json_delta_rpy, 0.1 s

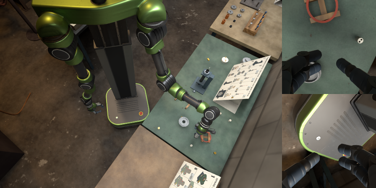R 100 -253 465, -4 54 -84, -72 57 40, 29, tips 0 -24 145, 12 23 147, -12 23 146. L 527 475 862, -1 0 -100, 80 -60 -1, 23, tips 0 21 146, 12 -20 147, -12 -20 147. Base. Camera 694 78 2042, -40 5 -92, 16 99 -2

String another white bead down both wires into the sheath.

{"left": {"position": {"x": 16.6, "y": -7.3, "z": -11.5}, "rotation": {"roll": 0.1, "pitch": 0.4, "yaw": -2.8}}}
